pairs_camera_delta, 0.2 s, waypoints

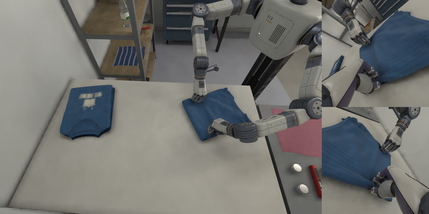R 227 -50 994, -15 56 82, 17 83 -54, 3, tips 15 38 126, 21 58 126, 3 53 127, -13 48 122, -28 49 109. L 298 138 871, -13 59 79, 43 76 -49, 4, tips 15 -34 126, 21 -54 127, 4 -52 127, -12 -48 122, -28 -49 109. Base. Camera 1641, -2 -54 -84

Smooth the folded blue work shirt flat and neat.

R: position x=+0 y=+0 z=+1 rotation rx=+0.1 ry=+0.0 rz=+0.0 grip=-3 thumb thumb_x=+0 thumb_y=+4 thumb_z=-2 index index_x=+0 index_y=-7 index_z=-1 middle middle_x=+0 middle_y=-2 middle_z=-1 ring ring_x=+0 ring_y=+0 ring_z=+0 little little_x=+0 little_y=-1 little_z=+0 | L: position x=+0 y=+1 z=+1 rotation rx=-0.1 ry=+0.1 rz=-0.1 grip=-4 thumb thumb_x=+1 thumb_y=-12 thumb_z=-3 index index_x=+0 index_y=+8 index_z=-2 middle middle_x=+0 middle_y=+5 middle_z=-3 ring ring_x=+0 ring_y=+0 ring_z=+0 little little_x=+0 little_y=+1 little_z=+0
